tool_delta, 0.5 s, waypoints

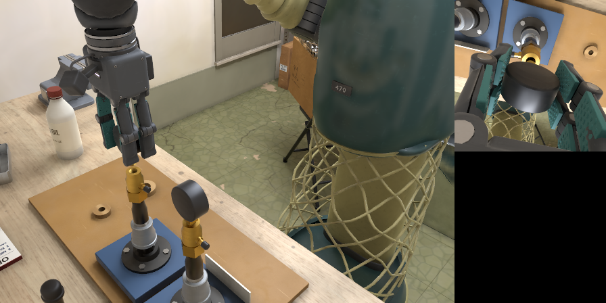R -151 335 521, 0 100 1, -65 0 76, 49. Base. Camera 620, 0 56 83, 100 0 0

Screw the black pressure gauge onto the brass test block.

R499500516500500500490 B500500500
